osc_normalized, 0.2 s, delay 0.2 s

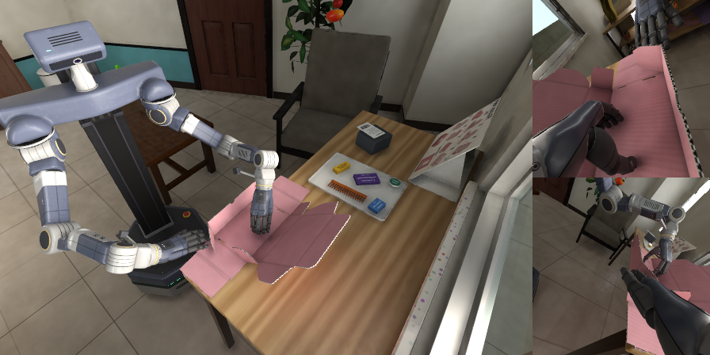R 546 11 790, -2 14 -99, -13 98 14, 30, tips 56 104 74, 27 143 96, 4 153 101, -16 145 97, -40 122 86. L 590 297 797, 1 0 -100, -69 73 0, 66, tips 14 -7 125, 21 -87 125, 4 -87 125, -12 -88 122, -27 -90 109. Base. Camera 1107 -30 1621, -58 41 -70, 60 80 -2

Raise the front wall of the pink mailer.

[0.040, 0.144, 0.005, -0.003, -0.001, 0.004, 0.39, 0.000, 0.000, 0.000, 0.000, 0.000, 0.000, 0.000, 0.000, 0.000, 0.000, 0.000, 0.000, 0.000, 0.000, 0.000, 0.000, 0.000, 0.000, 0.000, 0.000, 0.000, -0.39, 0.000, 0.000, 0.000, 0.000, 0.000, 0.000, 0.000, 0.000, 0.000, 0.000, 0.000, 0.000, 0.000, 0.000, 0.000, 0.000, 0.000, 0.000]
